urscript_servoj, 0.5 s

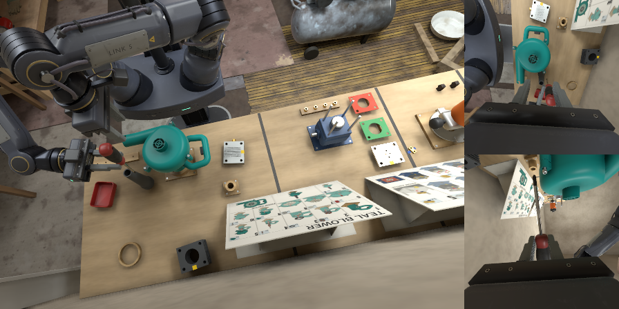R joints 38 27 30 108 55 63 -126, 441 -93 313, 16 97 -18, -99 16 -1, 26. L joints -19 42 52 60 -42 109 -30, 409 -23 422, 0 0 -100, 100 1 0, 46. Torso joints 526. Base. Camera 714 242 888, -36 -3 -93, 19 98 -10
servoj([0.6616, 0.4677, 0.5314, 1.8846, 0.9631, 1.0960, -2.2000]) # right
rq_move(194) # right
servoj([-0.3231, 0.7386, 0.9029, 1.0408, -0.7279, 1.9034, -0.5193]) # left
rq_move(148) # left
set_torso([0.526])
set_base([0.000, 0.000, 0.0000])

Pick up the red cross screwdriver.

servoj([0.6962, 0.4550, 0.5799, 1.9740, 1.0951, 1.0992, -2.3077]) # right
rq_move(255) # right
servoj([-0.5642, 0.8635, 0.7275, 0.6844, -0.7392, 2.0136, -0.6147]) # left
set_base([0.000, 0.000, 0.0004])
